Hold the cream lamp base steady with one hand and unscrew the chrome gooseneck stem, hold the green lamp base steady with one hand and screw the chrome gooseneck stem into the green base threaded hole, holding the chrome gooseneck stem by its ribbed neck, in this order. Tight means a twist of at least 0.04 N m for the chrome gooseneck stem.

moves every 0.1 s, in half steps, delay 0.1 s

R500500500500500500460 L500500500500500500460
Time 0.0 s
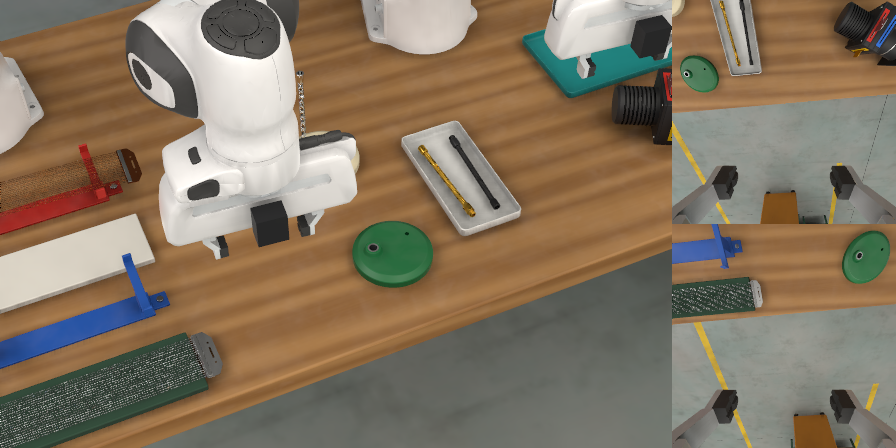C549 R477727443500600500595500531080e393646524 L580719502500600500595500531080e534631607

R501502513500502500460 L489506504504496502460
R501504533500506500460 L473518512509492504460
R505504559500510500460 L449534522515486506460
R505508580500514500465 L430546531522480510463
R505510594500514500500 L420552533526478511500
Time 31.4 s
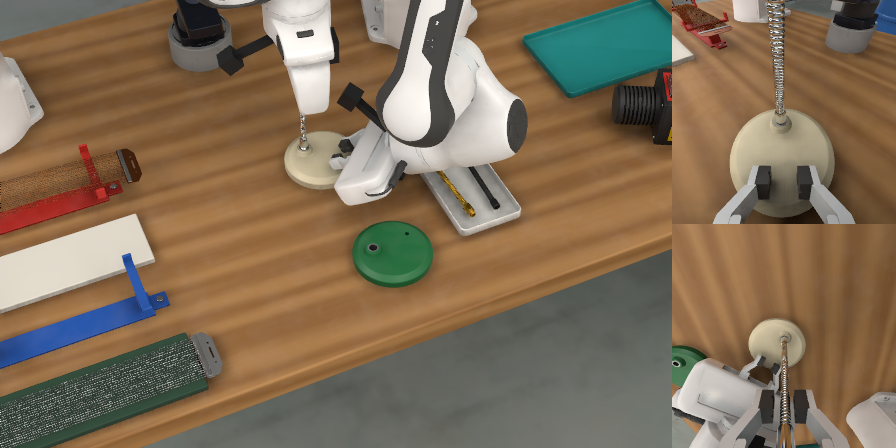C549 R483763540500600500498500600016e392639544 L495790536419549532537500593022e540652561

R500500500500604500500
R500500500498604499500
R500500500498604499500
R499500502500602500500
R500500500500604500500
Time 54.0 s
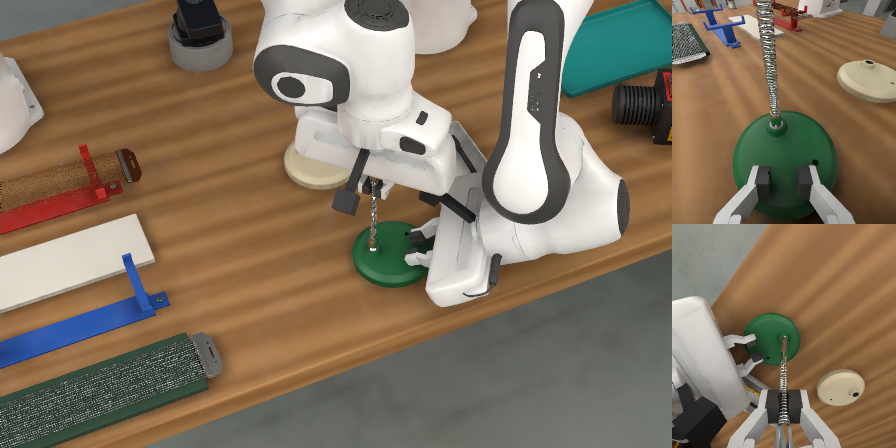C549 R507762492500600500417500555007e403658517 L519790492413547518520500598022e553667550

R500502500499600502500
R500502500499600502500
R498502499500600500500
R498502499500600500500
R500502500499602502500
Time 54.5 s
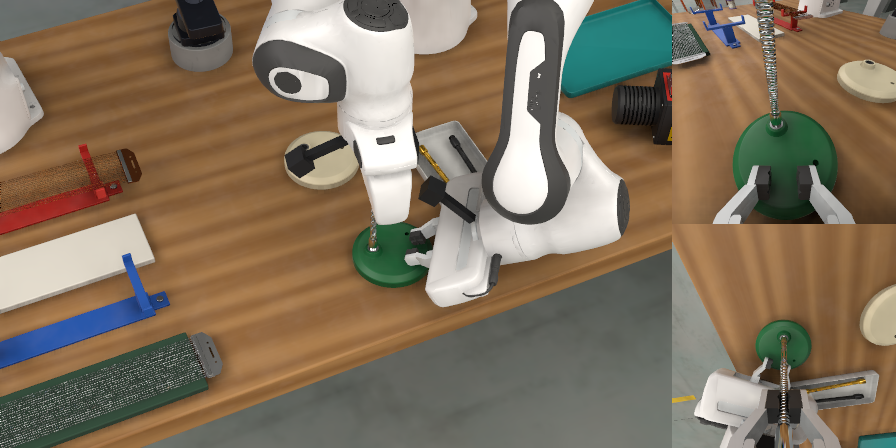C549 R507762492501600500500500600007e406656523 L519790492413547518520500598022e553667551

R500502500499600502500
R498502499500600500500
R498502499500600500500
R500502500500600500500
R500502500500600500500
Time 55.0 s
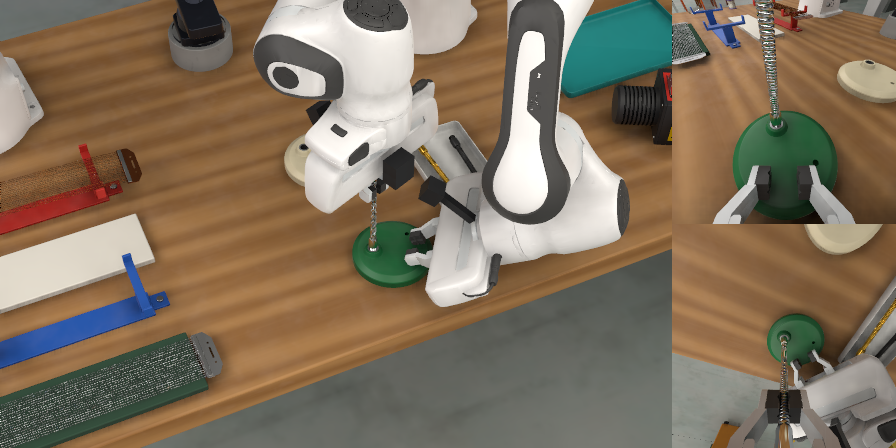C549 R507762492500600500584500555007e409655529 L519790492413547518520500598022e553667551

R500502500500600500500
R500502500500600500500
R500502500500592500500
R500502500500556500500
hold
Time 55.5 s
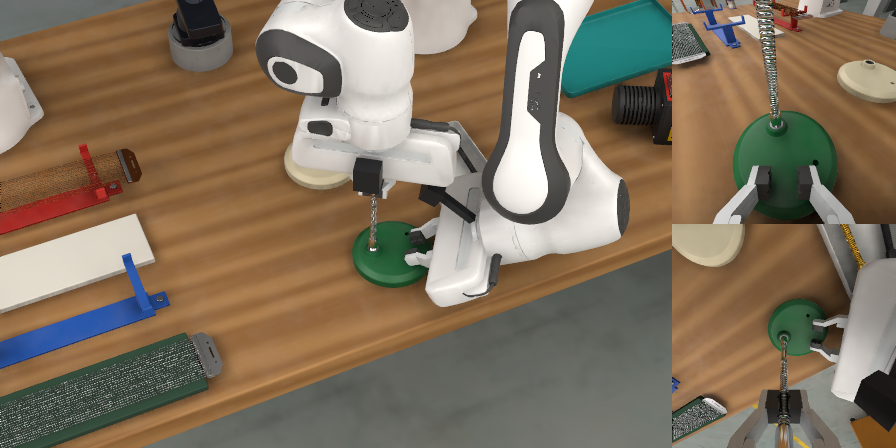C549 R507762492500600500594500467007e411655533 L519790492413547518520500598022e553667550

hold
hold
R500502500500500500510
R500502500500500500509
hold
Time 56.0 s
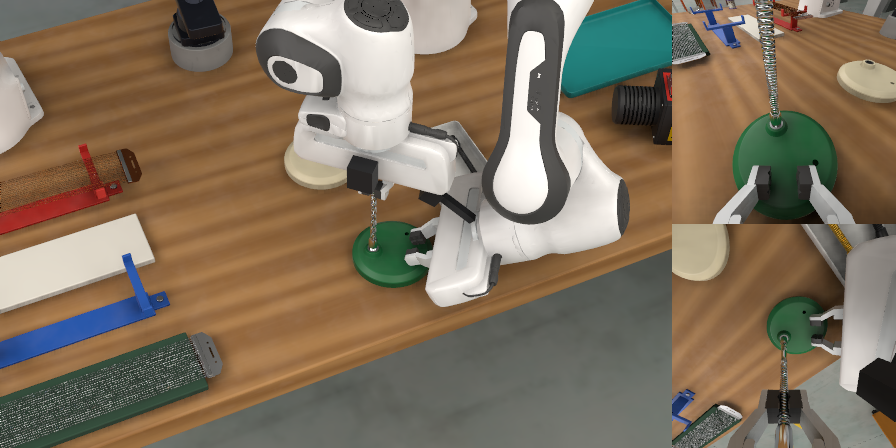C549 R507762492500600500593500464013e411655533 L519790492413547518520500598022e553667551

hold
R502500501500476500500
R502500501500432500500
R500500500502404501500
R498500499502396501500e488502473
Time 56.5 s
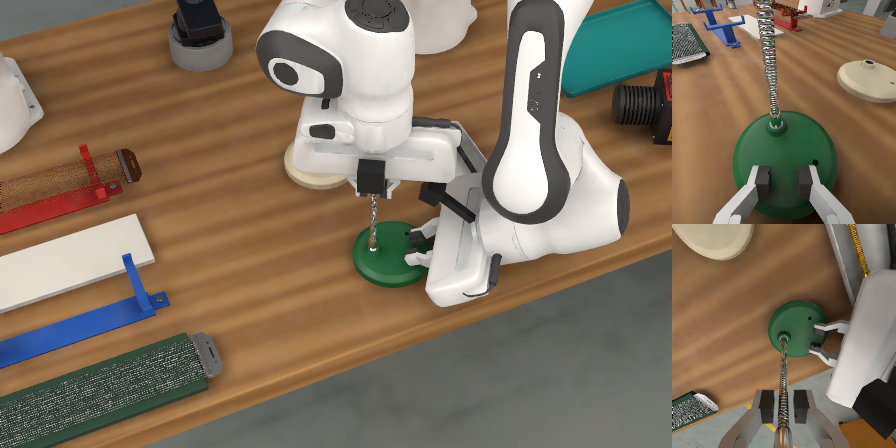C549 R507763492500600500600500508016e410655531 L519790492413547518520500598022e553667551

R500498500500396500500
R500500500500398500500
R502500501500398500500
R499500497502398501500
R500500500502396501500
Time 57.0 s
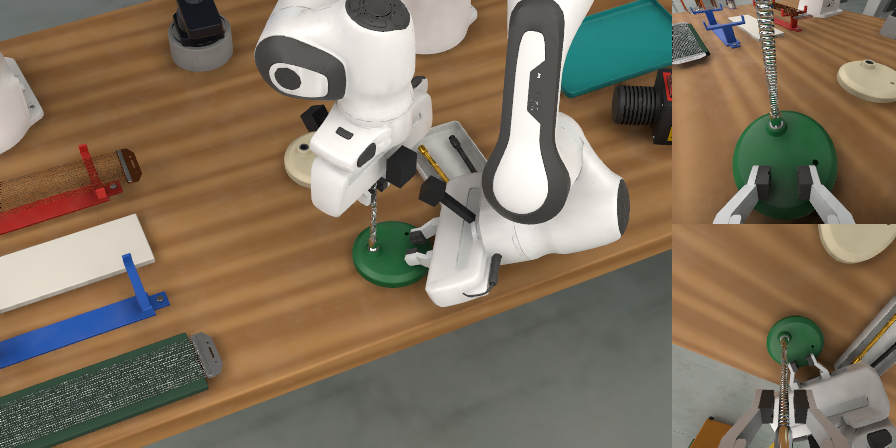C549 R507762492499600500546501589016e407656525 L519790492413547518520500598022e553667551

R500500500501398498500
R500500500501398498500
R501500498502398501500
R500502500502398501500
R500500500500398500500
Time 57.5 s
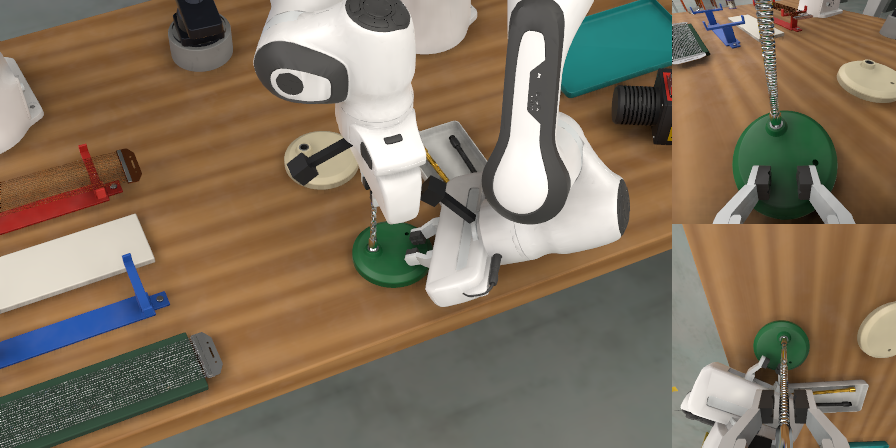C549 R507763492500600500449500586016e405657519 L519790492413547518520500598022e553667551

R500500500500396500500
R500500500502396501500
R499500497502398501500
R500500500501398498500
R499502502501398498500
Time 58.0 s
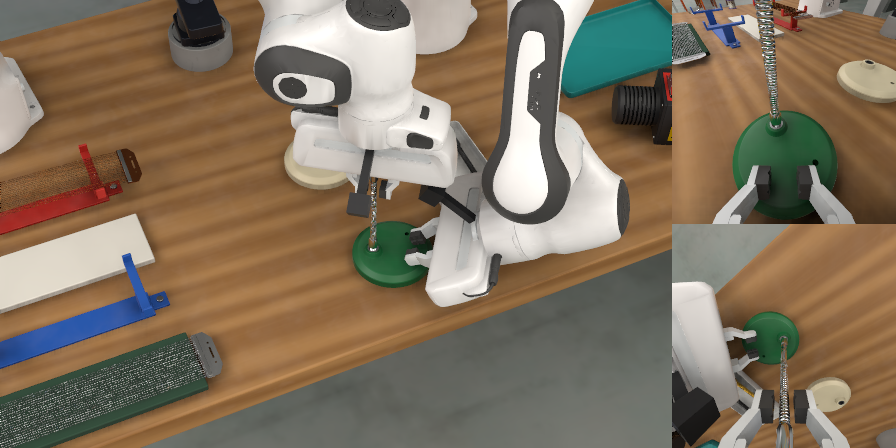C549 R507762492500600500400500501016e402660513 L519790492413547518520500598022e553667551

R500500500502398501500
R500500500502398501500
R500500500500398500500
R500500500500398500500
R500500500502398501500
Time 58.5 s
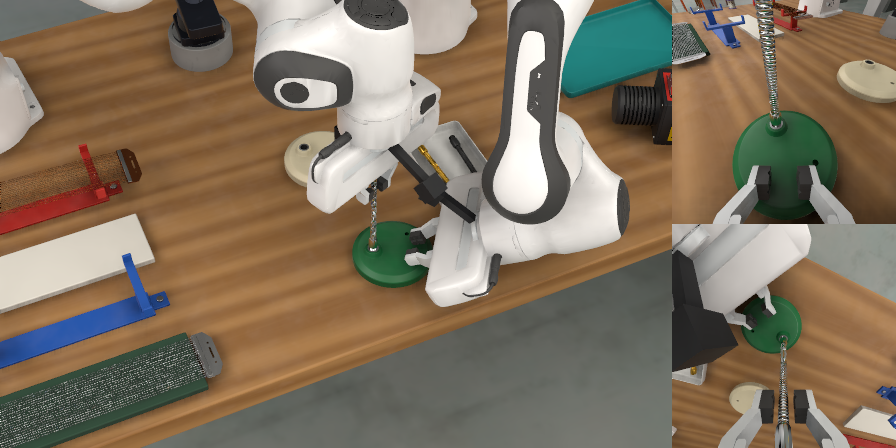C549 R507762492500600499446500416016e399663507 L519790492413547518520500598022e553667551

R499502497502398501500e489522471
R500500500500398500500e488524473
R500500500500420500484
R502500501502460501500
hold
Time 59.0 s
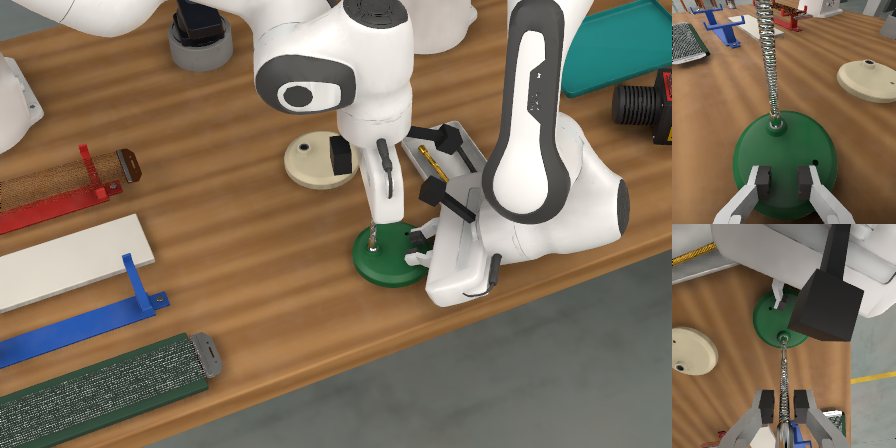C549 R507762492500600500521500402009e396668501 L519790492413547518520500598022e553667551

R500500500500504500500
R500500500500530500500
R500500500500568500500
R500500500500594500500
R500500500500602500500
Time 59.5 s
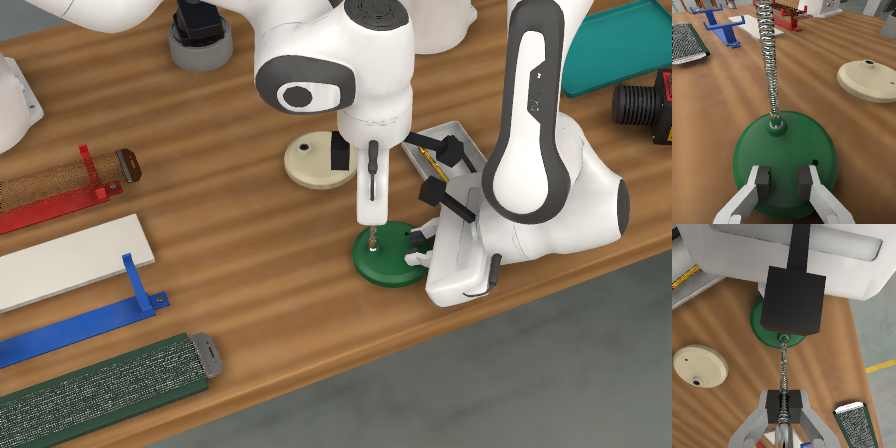C549 R507762492500600500476500403007e397666503 L519790492413547518520500598022e553667551

R500500500499604502500
R500500500499604502500
R500500500499604502500
R500500500500606500500
R500500500500606500500
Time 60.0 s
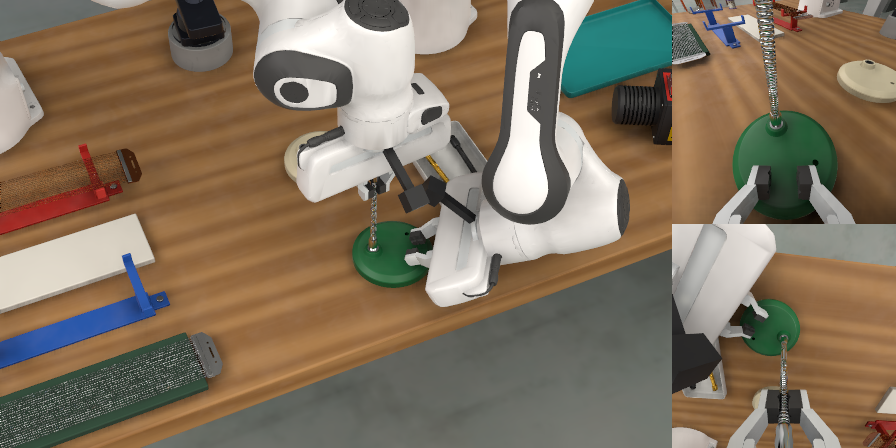C549 R507762492500600500404500471007e400661510 L519790492413547518520500598022e553667550

R500500500499604502500
R500500500499604502500
R500500500499604502500
R498500499499604502500
R498500499499604502500
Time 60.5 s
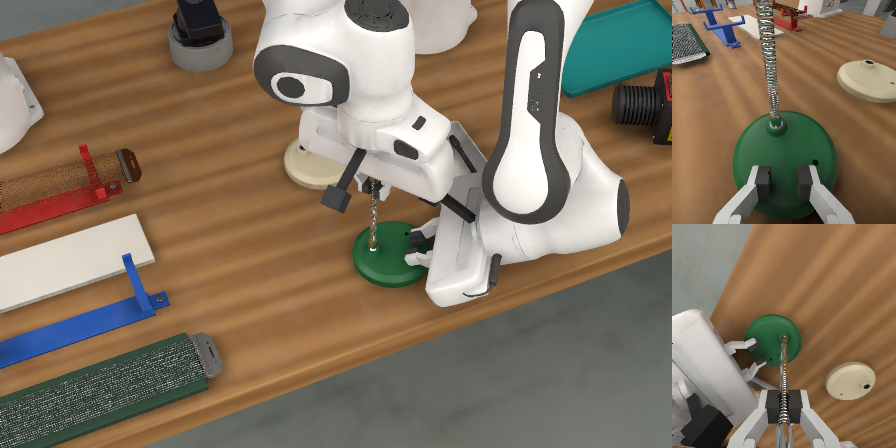C549 R507762492500600500426500567007e404658517 L519790492413547518520500598022e553667550

R500500500499604502500
R498500499499604502500
R498500499499604502500
R500500500499606502500
R500500500499606502500
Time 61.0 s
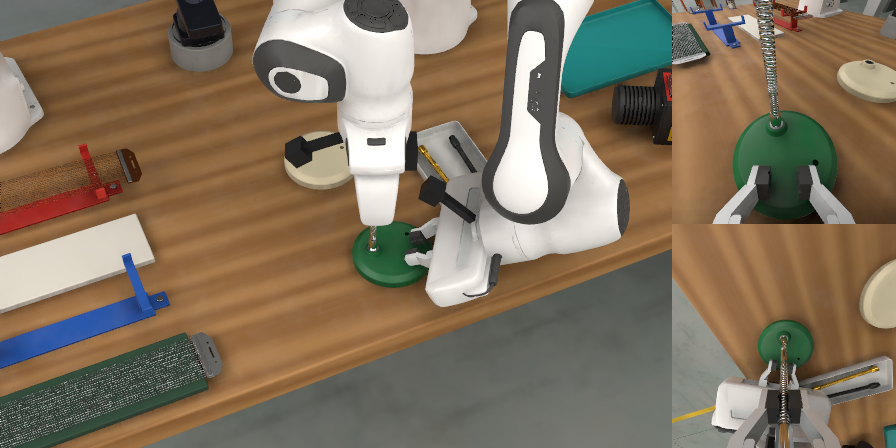C549 R507762492500600500520500598007e407656523 L519790492413547518520500598022e553667551

R498500499499604502500
R498500499499604502500
R500500500500604500500
R500500500500604500500
R500500500500604500500
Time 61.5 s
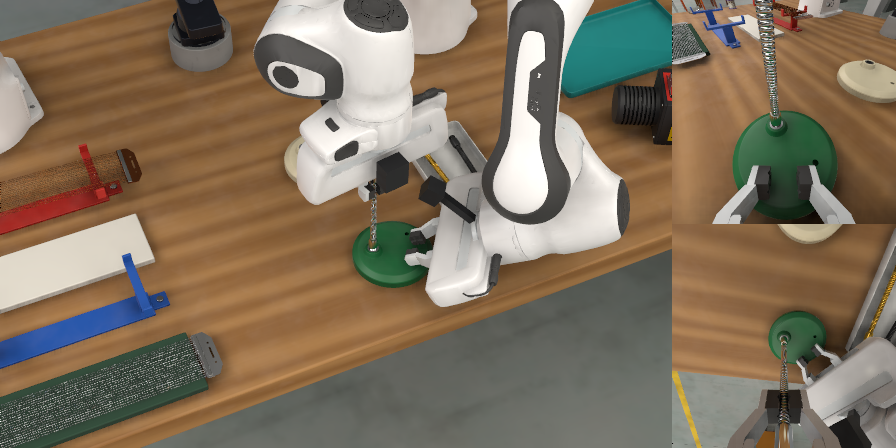C549 R507762492500600500594500534007e409655529 L519790492413547518520500598022e553667551

R500500500500604500500
R500500500500604500500
R500500500500606500500
R500500500500606500500
R500500500500580500510
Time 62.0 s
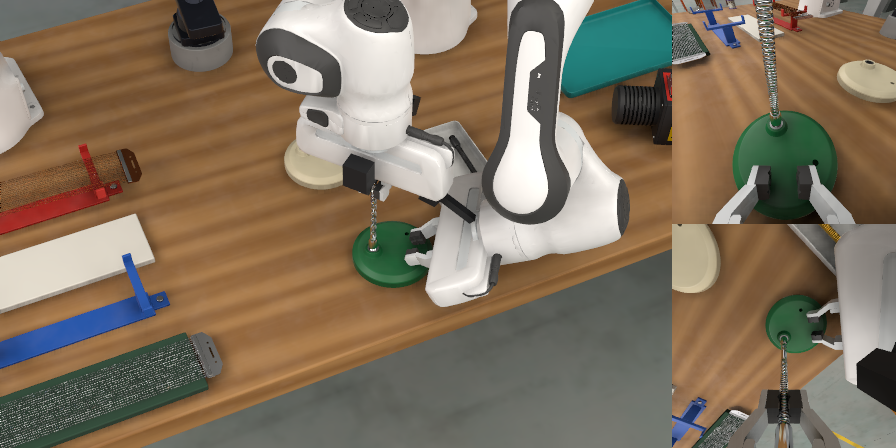C549 R507762492500600500577500436007e412655535 L519790492413547518520500598022e553667551

R500500500500534500509
R500500500500506500500
hold
hold
hold
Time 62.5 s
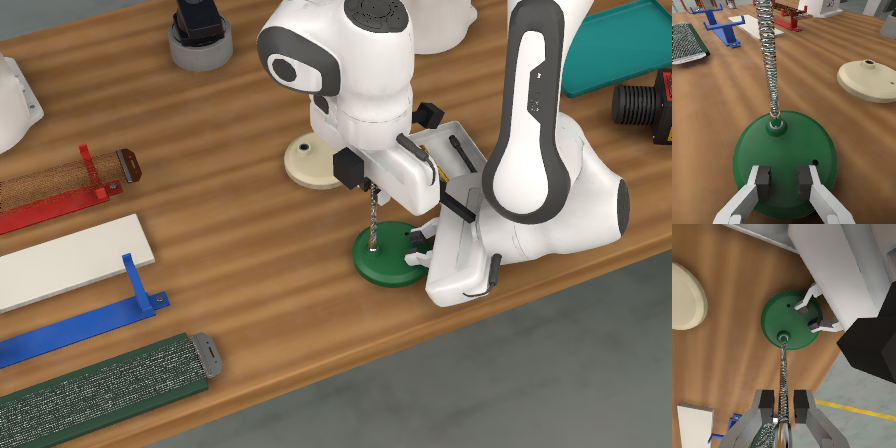C549 R507762492500600500566500425016e412655535 L519790492413547518520500598022e553667551

hold
hold
R500500500500454500500
R500500500500408500500
R500500500500394500500
R500500500502394501500
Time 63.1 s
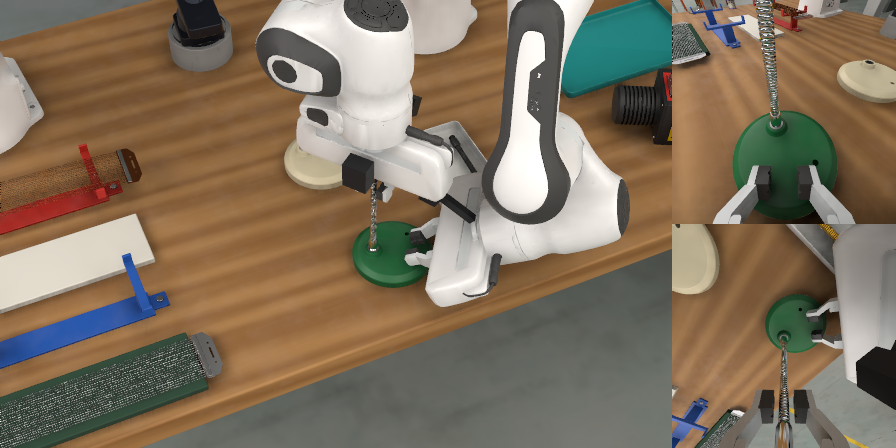C549 R507762492500600499596500471016e411655533 L519790492413547518520500598022e553667551

R500502500502396501500
R500502500500396500500
R500500500500396500500
R501500498500396500500
R501500498500396500500
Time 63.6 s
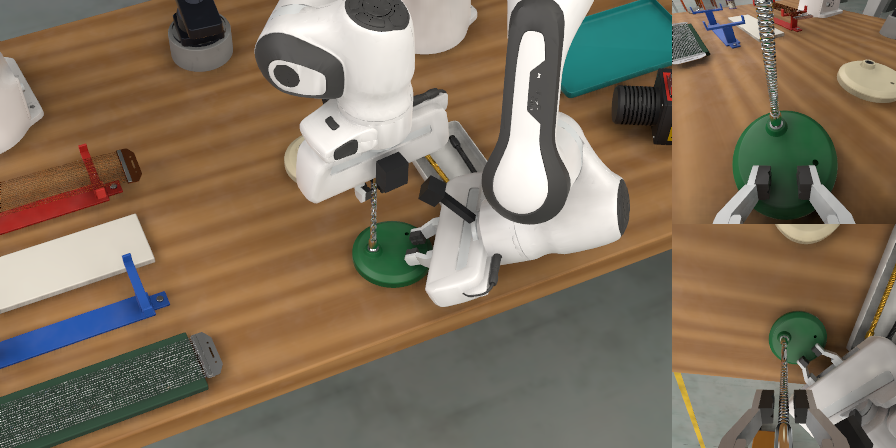C549 R507762492500600499574501567016e408655527 L519790492413547518520500598022e553667551

R499500502502396501500e488506473
R500500500502396501500
R499502497502396501500
R500500500501396498500
R500500500501396498500
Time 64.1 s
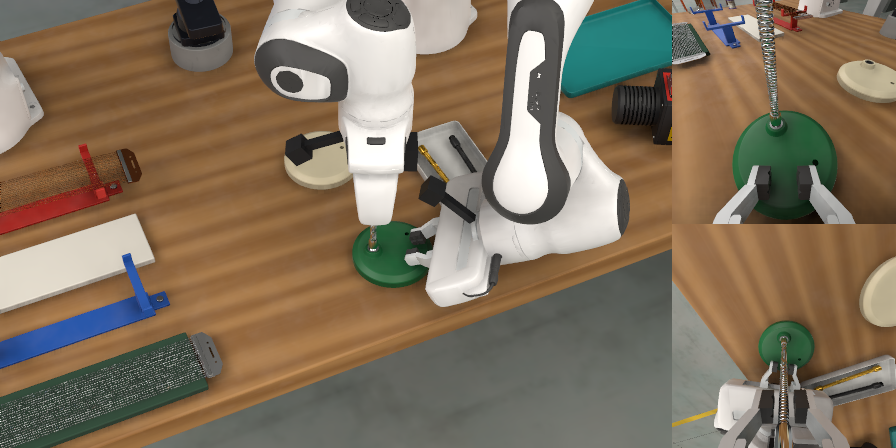C549 R507762492500600500481500598016e405657521 L519790492413547518520500598022e553667551

R500500500502396501500
R500500500502396501500
R501500498500398500500
R500502500500396500500
R500500500502396501500
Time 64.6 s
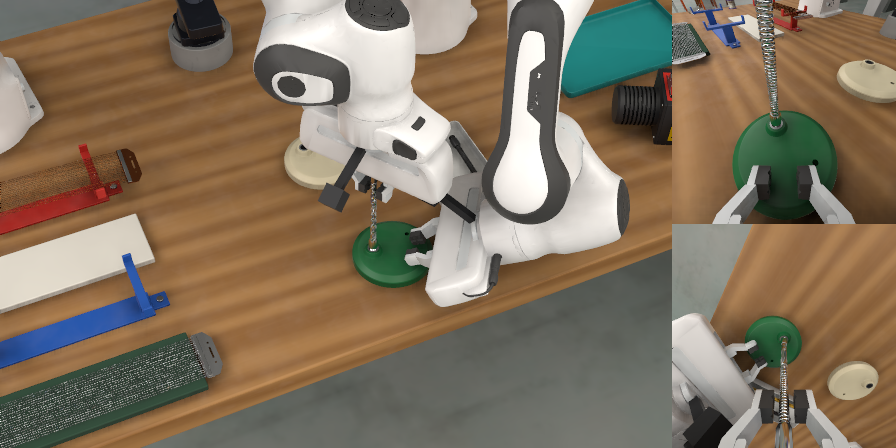C549 R507762492500600499406500534016e403659515 L519790492413547518520500598022e553667551

R500500500502396501500
R500502500503396499500
R500502500503396499500
R498502499500398500500
R500500500500396500500
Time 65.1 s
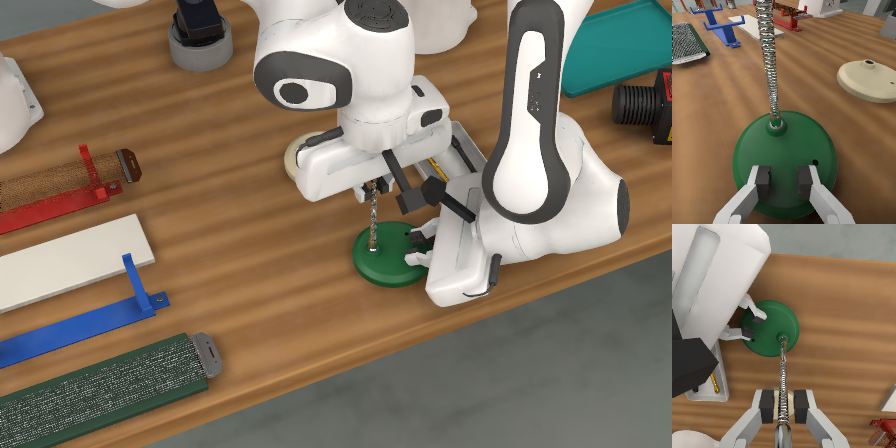C549 R507762492500600500422500438016e399662508 L519790492413547518520500598022e553667551

R500500500500396500500
R500500500502396501500
R502500501502396501500
R501502498500404500484
R500500500500438500500
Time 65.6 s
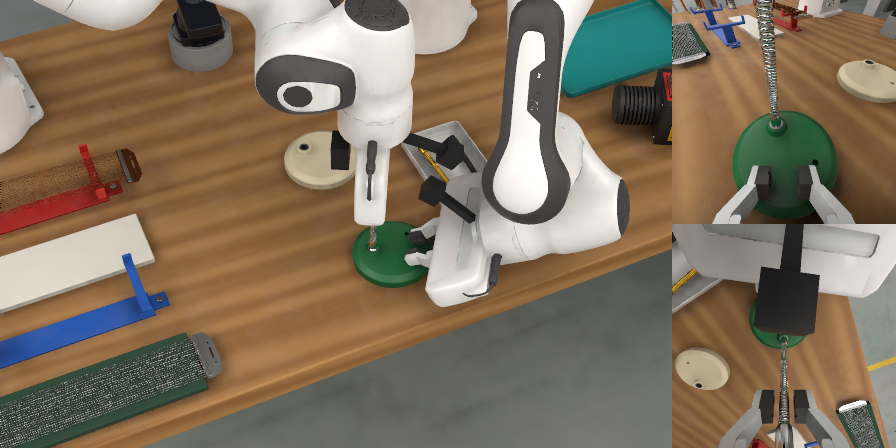C549 R507762492500600500510500401016e397667502 L519790492413547518520500598022e553667551

R500500500500476500500
R500500500500500500500
R500500500500514500500
R500502500500548500500
R500502500500584500500e506492511
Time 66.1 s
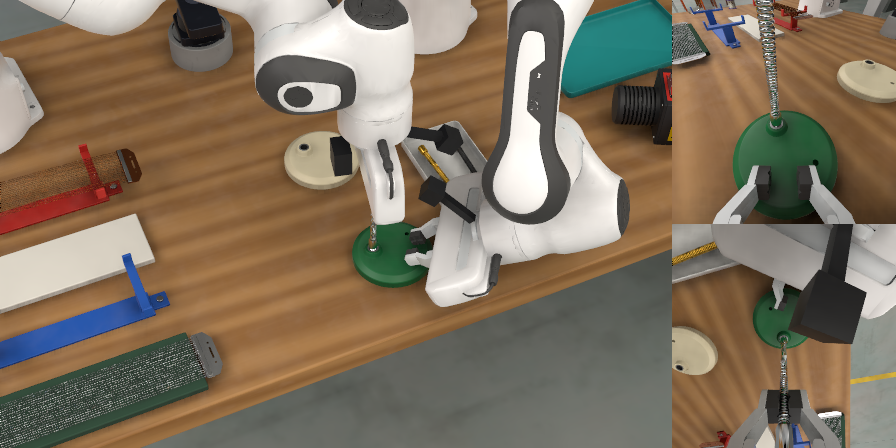C549 R507762492500600500505500400007e397667502 L519790492413547518520500598022e553667551

R500502500500600500500
R500502500500604500500
R500502500500604500500
R500502500500604500500
R500502500499604502500
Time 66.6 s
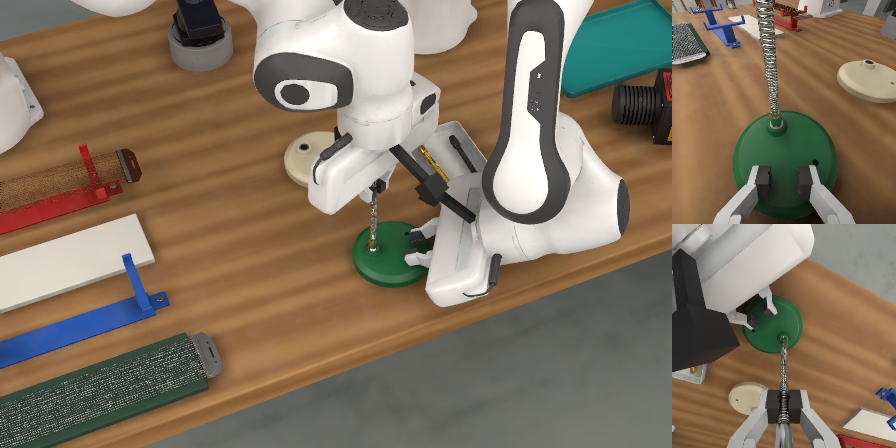C549 R507762492500600500418500443007e399662508 L519790492413547518520500598022e553667550

R500502500499606502500
R500502500500606500500
R500502500500604500500
R500502500500604500500
R500502500500604500500
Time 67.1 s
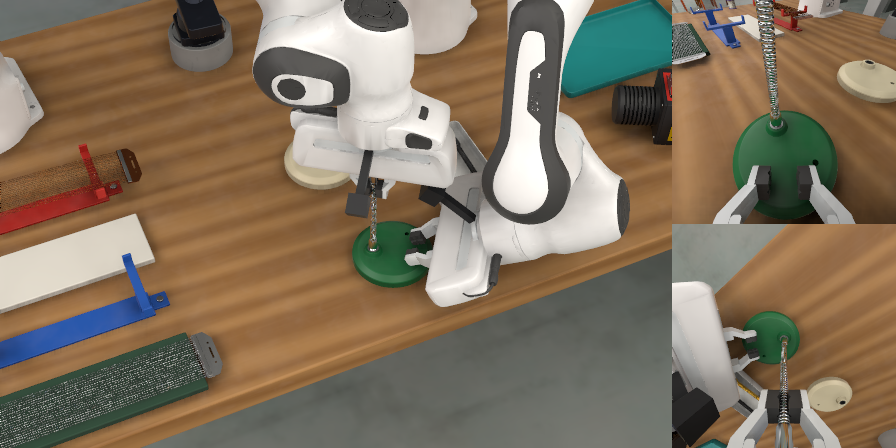C549 R507762492500600500409500542007e403659515 L519790492413547518520500598022e553667550

R500502500499604502500
R500502500500604500500
R500502500500604500500
R500502500499604502500
R500502500500604500500
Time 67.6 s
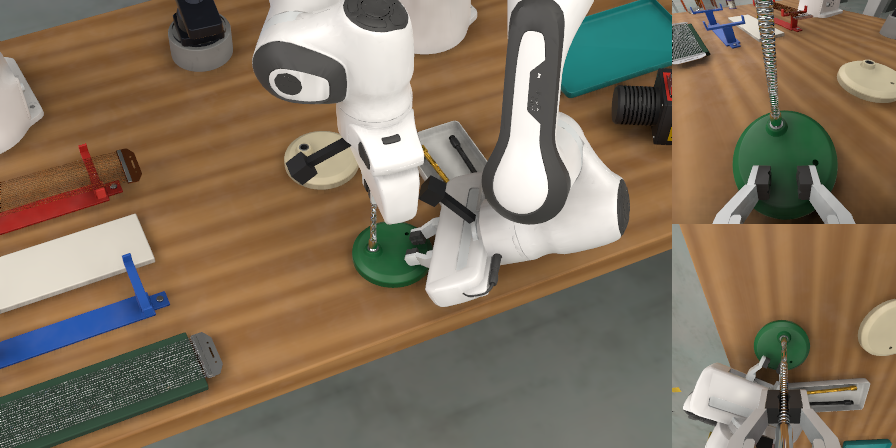C549 R507762492500600500489500599007e406656521 L519790492413547518520500598022e553667551

R500502500500606500500
R500502500499606502500
R500502500500604500500
R500502500500604500500
R500502500500604500500
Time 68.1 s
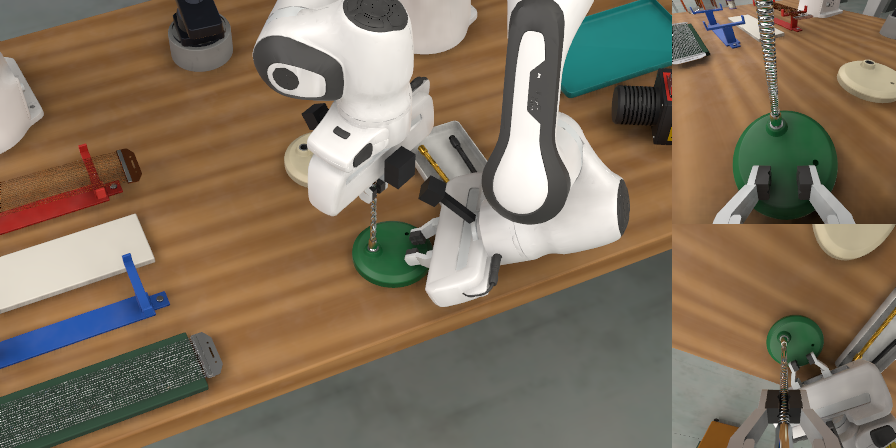C549 R507763492500600500580500560007e408655527 L519790492413547518520500598022e553667551

R500502500500604500500
R500502500500604500500
R500502500500604500500
R500500500500604500500
R500502500500604500500
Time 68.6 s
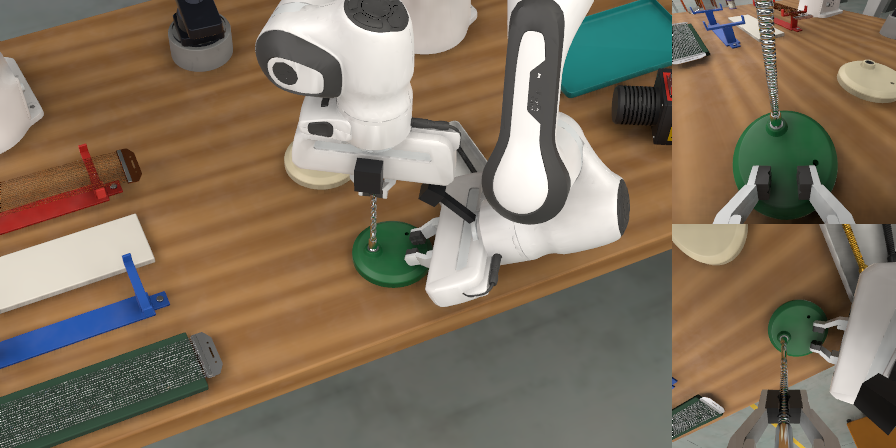C549 R507763492500600500593500463007e411655533 L519790492413547518520500598022e553667551

R500500500500598500510
R500500500500560500509
R500500500500518500500
hold
hold
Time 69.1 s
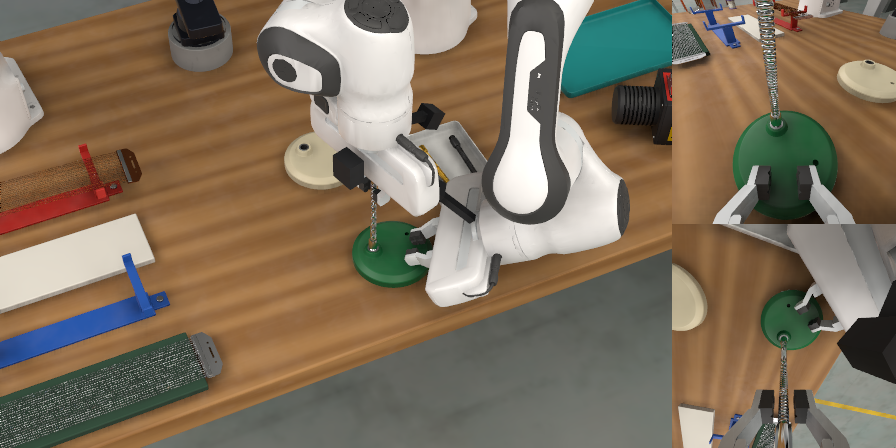C549 R507763492500600500565500424016e412655535 L519790492413547518520500598022e553667551

hold
R500500500500454500500
R500500500500408500500
R501500498500394500500
R500502500502394501500
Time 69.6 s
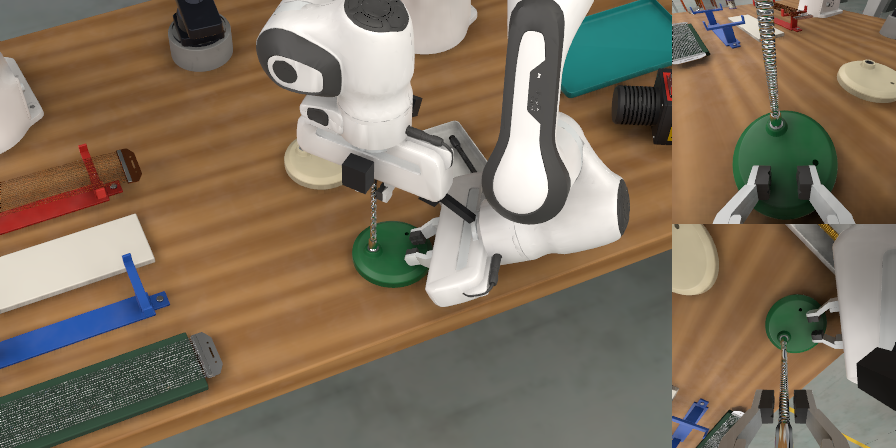C549 R507763492500600499595500470016e411655533 L519790492413547518520500598022e553667551

R500502500502394501500
R500500500500396500500
R500498500500396500500
R500500500502396501500
R501502498502396501500
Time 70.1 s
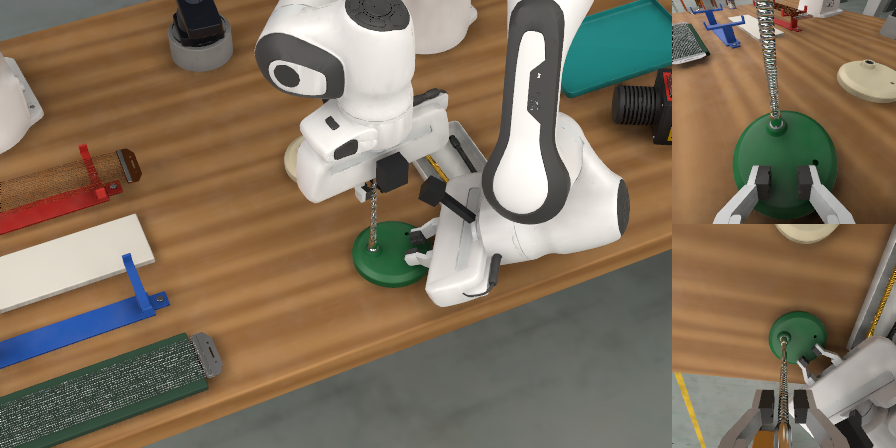C549 R507762492500600500574501567016e408655527 L519790492413547518520500598022e553667551

R500502500500396500500
R498500499501396498500
R500500500503396499500e486506472
R501500498502396501500
R500500500500396500500
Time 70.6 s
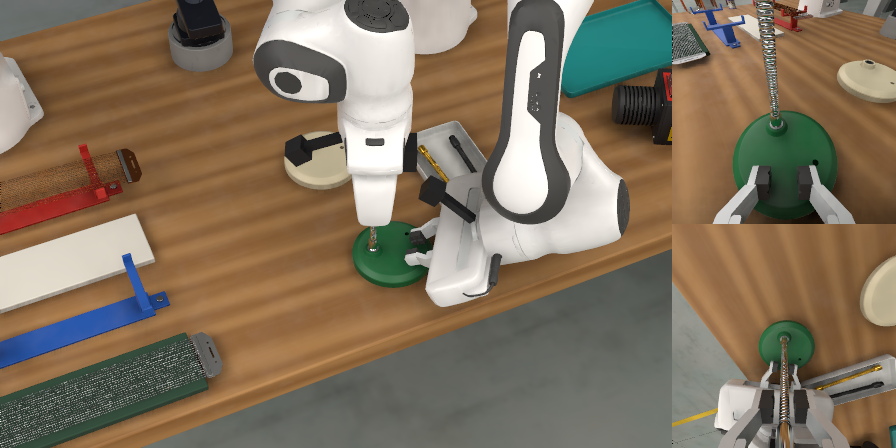C549 R507763492500600500481500598016e405657520 L519790492413547518520500598022e553667551

R500500500500396500500
R500502500500396500500
R500500500502396501500
R500500500502396501500
R500500500503396499500
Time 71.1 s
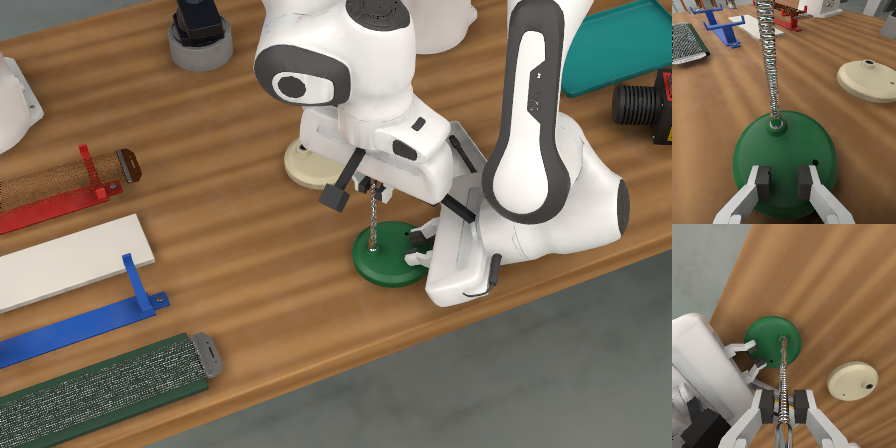C549 R507762492500600499406500534016e403659515 L519790492413547518520500598022e553667551

R500502500502396501500
R499502497500396500500
R500500500501396498500
R500500500502396501500
R502500501502396501500
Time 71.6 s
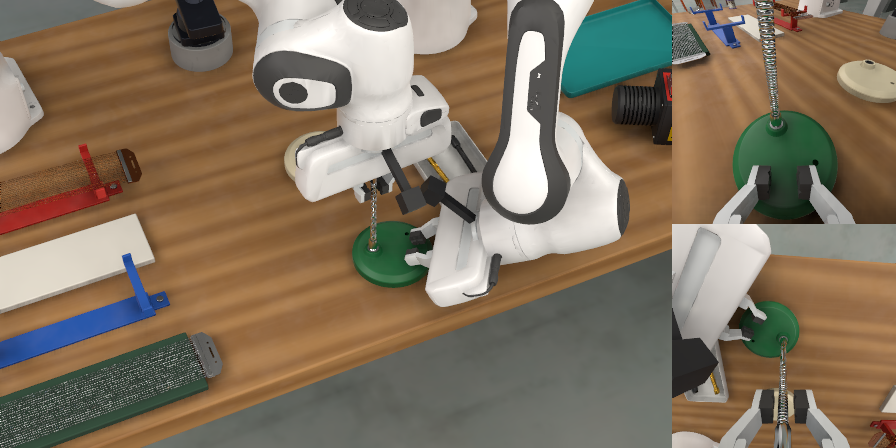C549 R507763492500600500422500437016e400663508 L519790492413547518520500598022e553667551

R500502500500396500500
R498502499500396500500
R500500500502396501500
R501500498502404501484
R500500500500438500500e493516482
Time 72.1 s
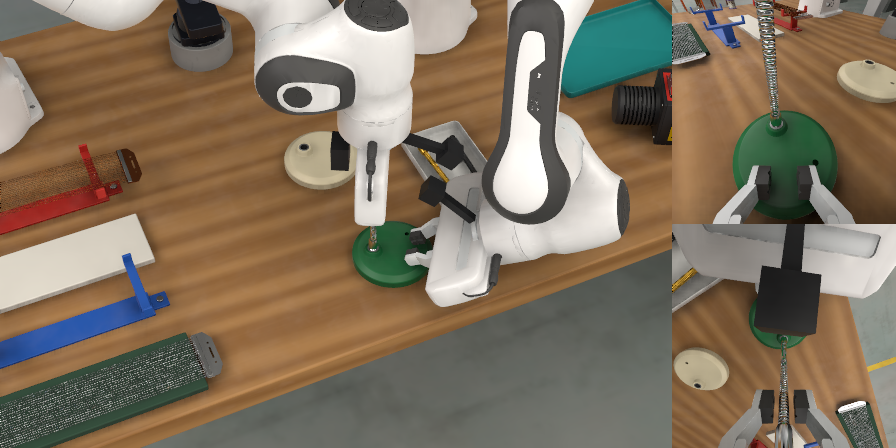C549 R507763492500600500511500401016e397667502 L519790492413547518520500598022e553667551

R502500501500476500500
R500500500500500500500
R500500500500514500500
R500500500500548500500
R500500500500584500500
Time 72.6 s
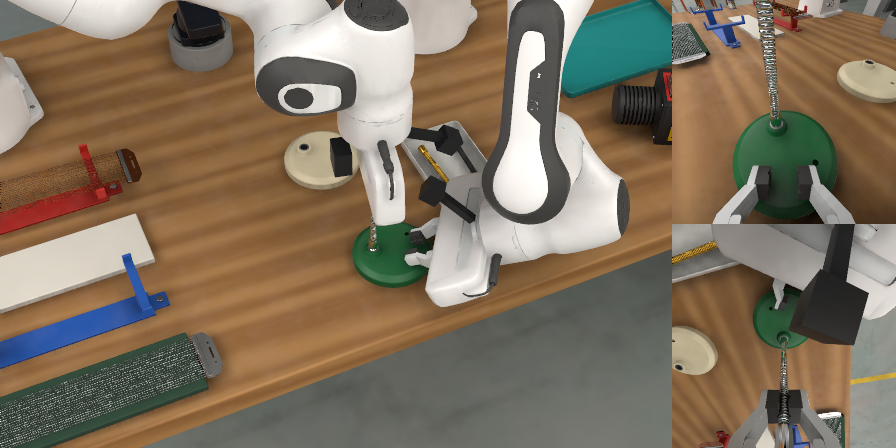C549 R507763492500600500505500400007e396667502 L519790492413547518520500598022e553667551

R500502500500600500500
R500502500500602500500
R500502500500604500500
R500502500499606502500
R500502500499604502500
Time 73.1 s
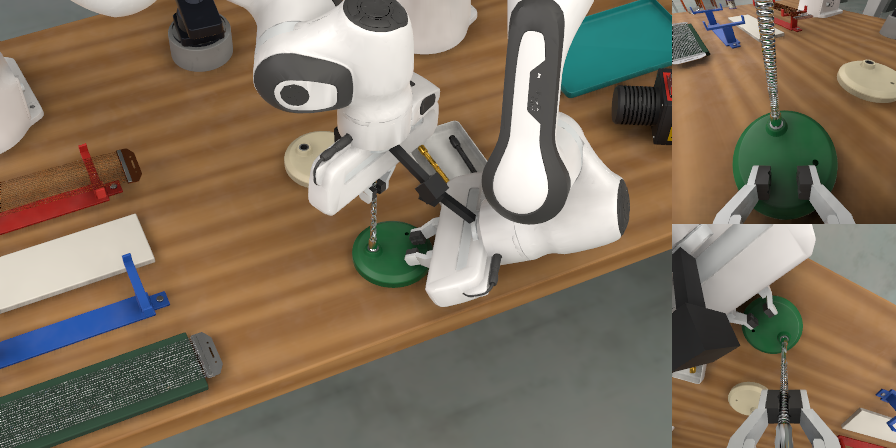C549 R507763492500600500418500443007e400662508 L519790492413547518520500598022e553667551

R500502500500604500500
R500502500500604500500
R500502500499604502500
R500502500499606502500
R500502500500606500500
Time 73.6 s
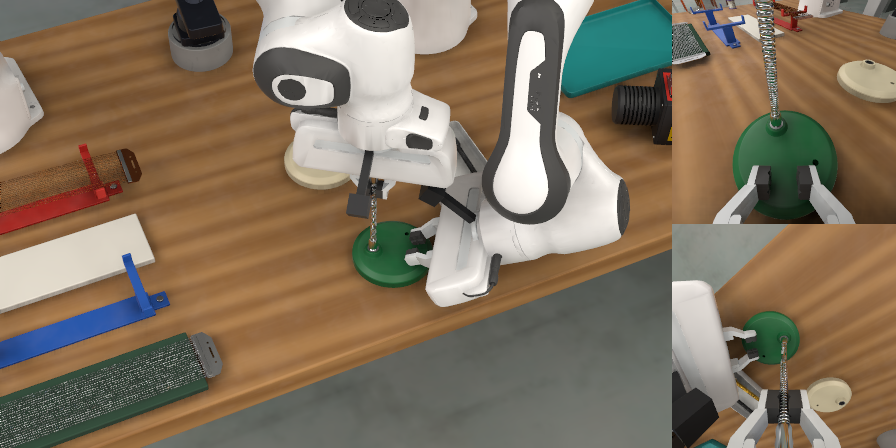C549 R507763492500600500409500542007e403659515 L519790492413547518520500598022e553667550

R500502500500604500500
R500500500500604500500
R500500500500604500500
R500502500499604502500
R500500500500604500500
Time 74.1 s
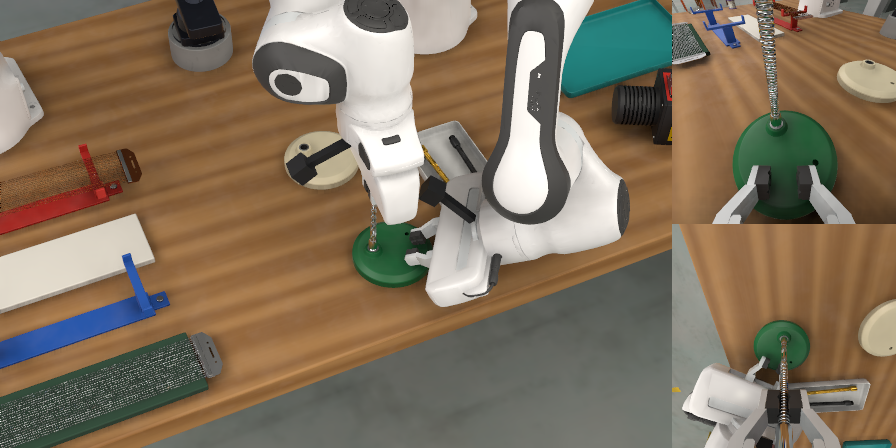C549 R507763492500600500489500599007e406657521 L519790492413547518520500598022e553667551

R500500500500604500500
R500500500499604502500
R500500500500604500500
R500500500500606500500
R500500500500606500500
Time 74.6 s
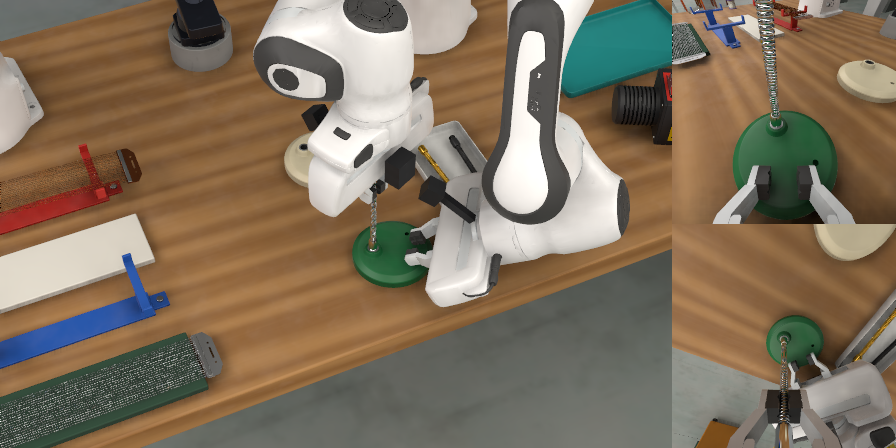C549 R507763492500600500580500561007e408655527 L519790492413547518520500598022e553667551

R500500500500604500500
R500500500500604500500
R500500500500604500500
R500500500500604500500
R500500500500604500500
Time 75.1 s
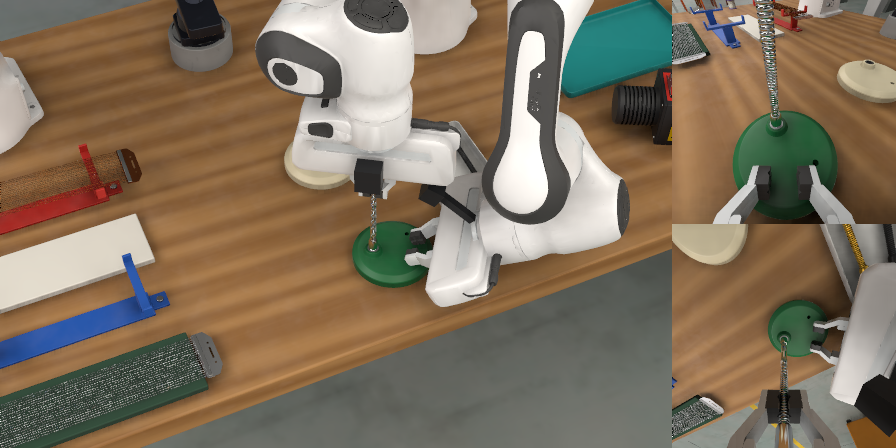C549 R507763492500600500593500463007e411655533 L519790492413547518520500598022e553667551

R500500500500598500510
R500500500500560500509
hold
hold
hold
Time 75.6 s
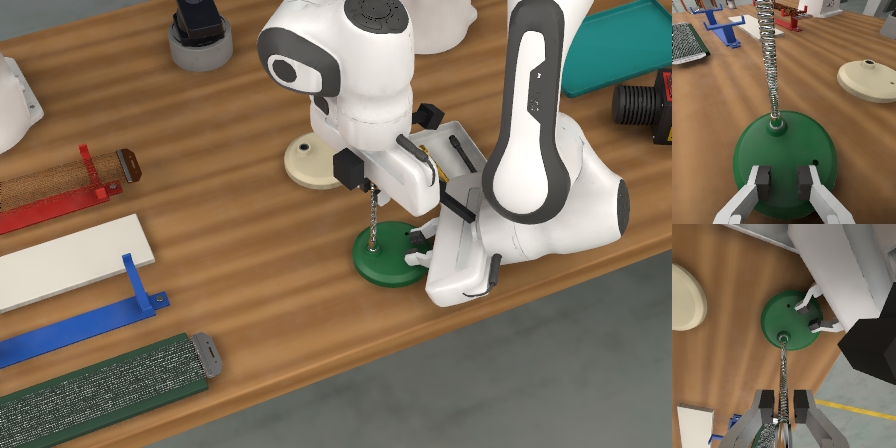C549 R507763492500600500566500425016e412655535 L519790492413547518520500598022e553667551

hold
R500502500500454500500
R500502500500408500500
R498500499502394501500
R500500500502396501500
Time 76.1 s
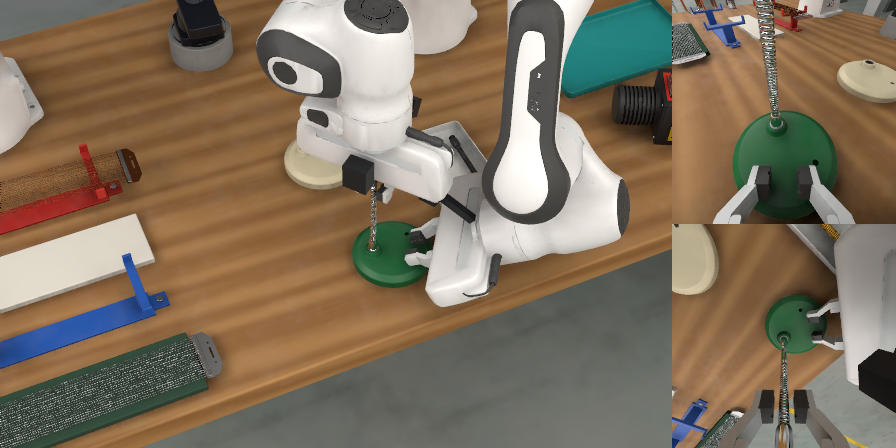C549 R507763492500600500596500471016e411655532 L519790492413547518520500598022e553667551

R501500498500396500500
R500500500500394500500
R500500500500396500500
R500502500500396500500
R500502500502396501500e488506473
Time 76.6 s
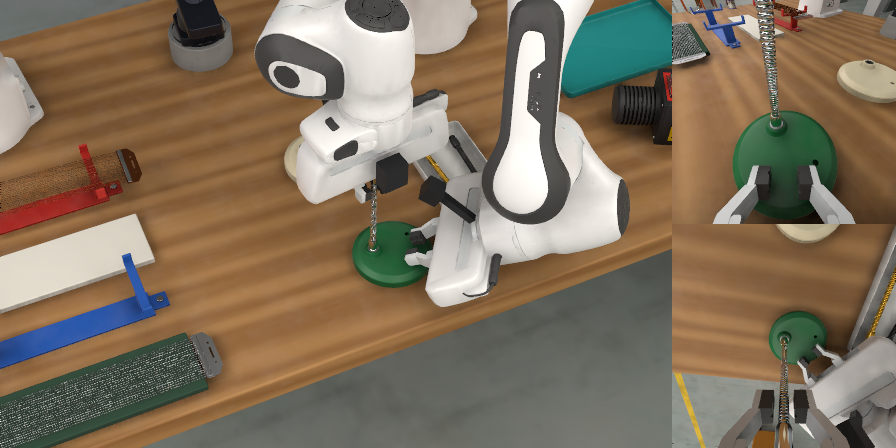C549 R507763492500600499574501567016e409655527 L519790492413547518520500598022e553667551

R500500500502396501500
R501500498501396498500
R500498500501396498500
R498502499502396501500
R500502500502396501500
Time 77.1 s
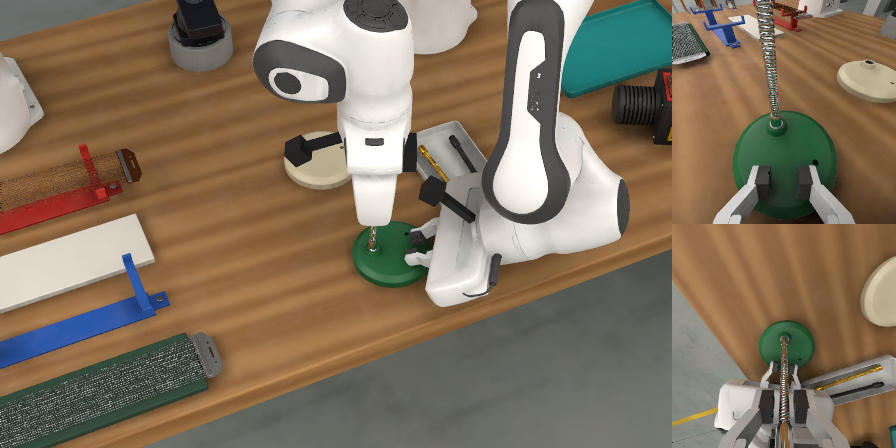C549 R507763492500600500481500598016e405657520 L519790492413547518520500598022e553667551

R501500498500396500500
R501498498500396500500
R500500500502396501500
R500502500502398501500
R500500500501398498500
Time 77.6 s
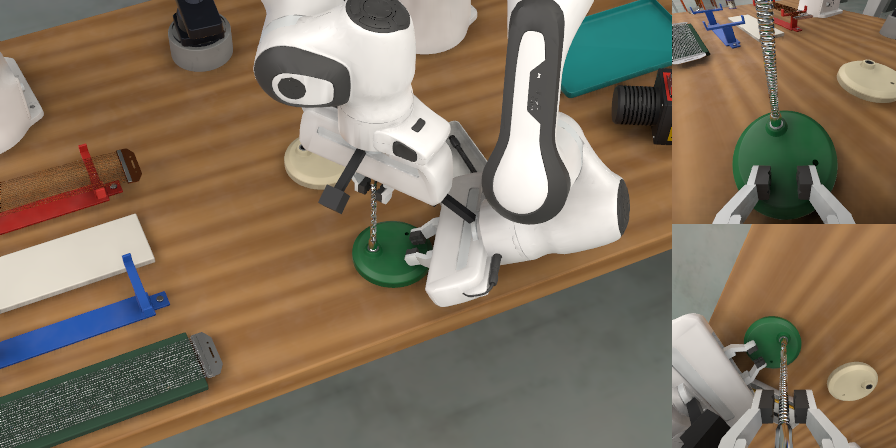C549 R507763492500600500406500535016e403659514 L519790492413547518520500598022e553667551

R499502502501396498500
R500500500502396501500
R500500500502396501500
R501502498500396500500
R500502500500396500500
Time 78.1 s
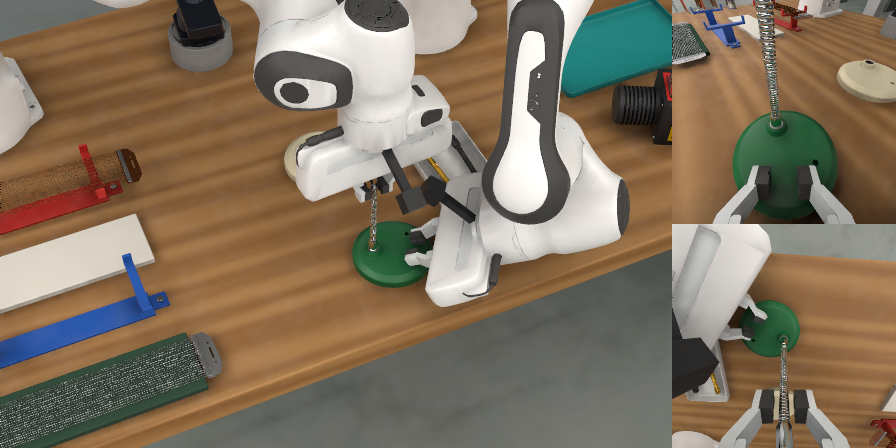C549 R507763492500600500422500438016e400663508 L519790492413547518520500598022e553667551

R499500502502396501500
R501500498502396501500
R501500498500396500500
R500500500500404500484
R500500500500438500500e493516482
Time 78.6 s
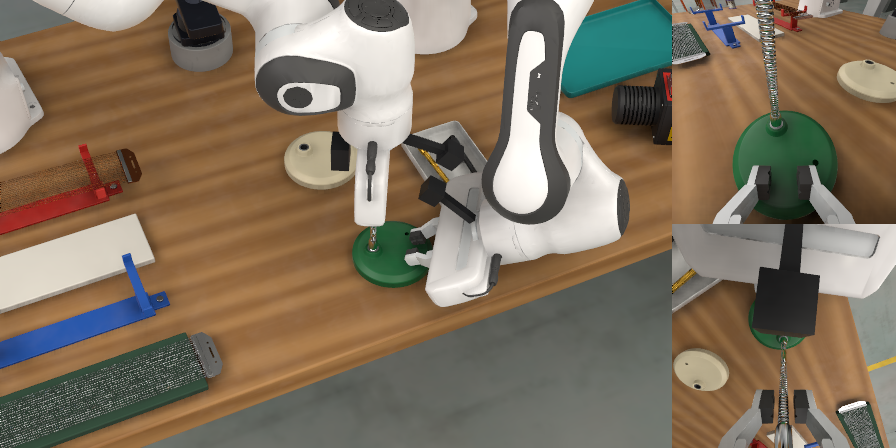C549 R507763492500600500510500401016e397667502 L519790492413547518520500598022e553667551

R500502500502476501500
R500500500502500501500
R500500500500514500500
R500502500500548500500
R500502500500582500500
